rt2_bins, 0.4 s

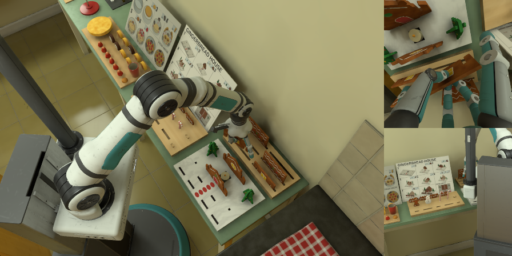R 518 365 145, 1 1 -100, 58 82 1, 4, tips 0 -10 146, 94 -30 143, 6 8 146, -6 8 146, -93 -30 143. Base. Camera 463 -302 1370, -9 50 -86, 99 9 -6

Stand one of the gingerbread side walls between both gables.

0 107 106 154 128 129 221 255 128 128 128 127 128 129 128 128 128 127 128 128 129 128 129 128 128 128
